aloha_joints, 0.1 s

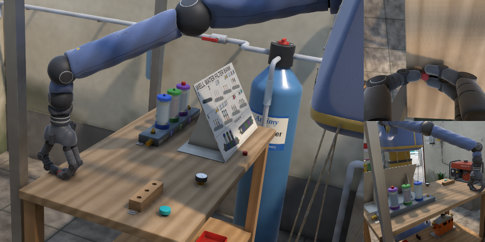R joints 76 -12 -120 32 -63 14 -39, 922 144 2, 0 1 -100, -100 -1 0, 9, tips 0 -19 159, 15 10 160, -15 16 160. Torso joints 882. Base. Camera -21 1427 798, 36 -87 -35, -91 -41 8
[1.325, -0.207, -2.089, 0.556, -1.096, 0.247, -0.689, 0.06, 0.000, -0.019, 0.159, 0.015, 0.010, 0.160, -0.015, 0.016, 0.160, 0.882, 0.000, 0.000, 0.000]

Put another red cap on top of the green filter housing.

[1.325, -0.207, -2.089, 0.556, -1.096, 0.247, -0.689, 0.04, 0.000, -0.016, 0.157, 0.015, 0.010, 0.159, -0.015, 0.013, 0.159, 0.882, 0.000, 0.000, 0.000]
